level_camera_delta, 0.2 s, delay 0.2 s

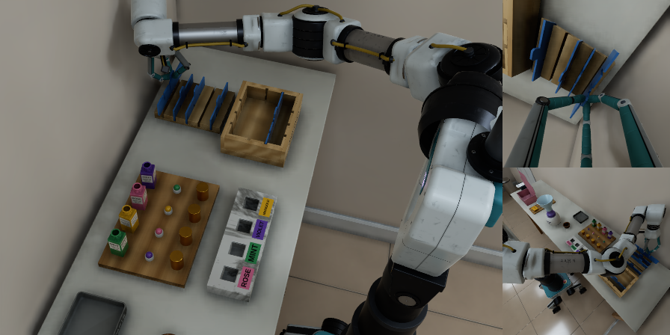R -162 1106 1164, 8 95 31, -96 -1 28, 0, tips 0 -8 198, 4 3 199, -4 3 198. Base. Camera 1202, 4 79 61, 100 -5 0

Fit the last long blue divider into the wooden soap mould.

R580431468500500500521t500517493i478486488m522486489 B500500500
